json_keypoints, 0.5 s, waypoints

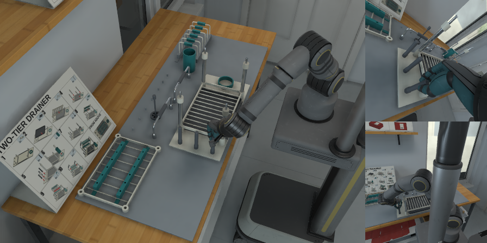R 371 281 97, 1 -3 -100, 71 -70 3, 6, tips 12 29 104, 19 47 105, 5 48 105. Base. Camera 158 1127 1141, 25 -63 -74, -93 -36 0
{"arm": {"points": [369.7, 285.1, 216.5, 361.9, 290.2, 96.2, 380.3, 272.1, 97.0], "thumb": [12.3, 28.8, 103.9], "index": [19.4, 46.7, 105.2], "middle": [5.3, 47.7, 104.6]}, "base": [0.0, 0.0, 0.000]}

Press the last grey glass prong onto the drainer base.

{"arm": {"points": [369.4, 285.0, 205.7, 363.4, 288.0, 85.4, 377.7, 274.0, 86.1], "thumb": [13.4, 39.9, 99.7], "index": [19.0, 40.5, 102.8], "middle": [4.6, 43.1, 101.9]}, "base": [0.0, -0.2, 0.000]}
